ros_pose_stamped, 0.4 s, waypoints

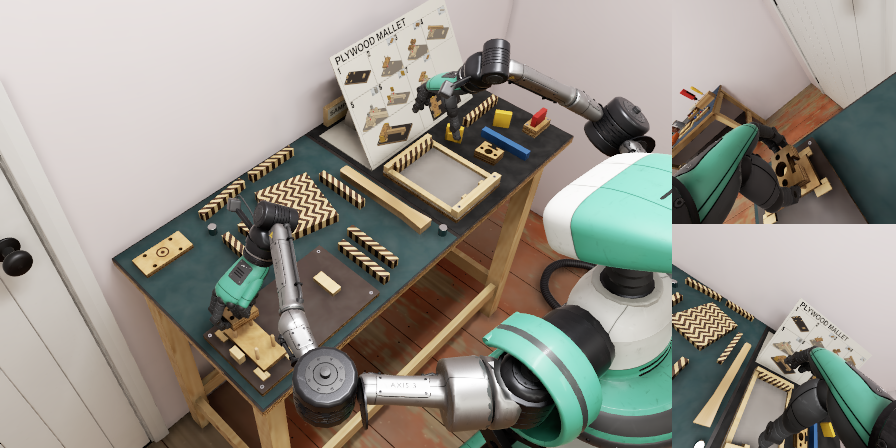R 589 -104 256, 0 0 -100, 100 0 0, 96, tips 15 -12 123, 21 106 124, 4 106 125, -13 107 122, -28 104 102. L 551 438 86, -1 1 -100, 12 -99 -1, 52, tips 15 -14 124, 24 -80 125, 6 -81 125, -10 -42 56, -22 -42 51. Base. Camera -109 709 1116, 52 -41 -75, -62 -79 0
right_pose: {position: {x: 0.5886, y: -0.1037, z: 0.2563}, orientation: {x: -0.707, y: -0.707, z: 0.000, w: 0.000}}
right_gripper: {position: 0.0960}
right_thumb: {thumb_x: 0.0149, thumb_y: -0.0120, thumb_z: 0.1231}
right_index: {index_x: 0.0211, index_y: 0.1056, index_z: 0.1242}
right_middle: {middle_x: 0.0039, middle_y: 0.1063, middle_z: 0.1253}
right_ring: {ring_x: -0.0126, ring_y: 0.1067, ring_z: 0.1216}
right_little: {little_x: -0.0282, little_y: 0.1043, little_z: 0.1022}
left_pose: {position: {x: 0.5511, y: 0.4376, z: 0.0864}, orientation: {x: -0.998, y: -0.060, z: 0.006, w: 0.004}}
left_gripper: {position: 0.0519}
left_thumb: {thumb_x: 0.0150, thumb_y: -0.0136, thumb_z: 0.1242}
left_index: {index_x: 0.0243, index_y: -0.0805, index_z: 0.1252}
left_middle: {middle_x: 0.0062, middle_y: -0.0806, middle_z: 0.1252}
left_ring: {ring_x: -0.0104, ring_y: -0.0421, ring_z: 0.0559}
left_little: {little_x: -0.0221, little_y: -0.0422, little_z: 0.0506}
base: {forward: 0.0000, left: 0.0000, turn_left: 0.000}

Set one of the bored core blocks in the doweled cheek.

right_pose: {position: {x: 0.5883, y: -0.1038, z: 0.2565}, orientation: {x: -0.707, y: -0.707, z: 0.000, w: 0.000}}
left_pose: {position: {x: 0.5509, y: 0.4375, z: 0.0673}, orientation: {x: -0.998, y: -0.056, z: 0.005, w: 0.004}}
left_gripper: {position: 0.0370}
left_thumb: {thumb_x: 0.0178, thumb_y: -0.0453, thumb_z: 0.1164}
left_index: {index_x: 0.0228, index_y: -0.0629, index_z: 0.1222}
left_middle: {middle_x: 0.0054, middle_y: -0.0641, middle_z: 0.1211}
left_ring: {ring_x: -0.0106, ring_y: -0.0423, ring_z: 0.0558}
left_little: {little_x: -0.0217, little_y: -0.0422, little_z: 0.0505}
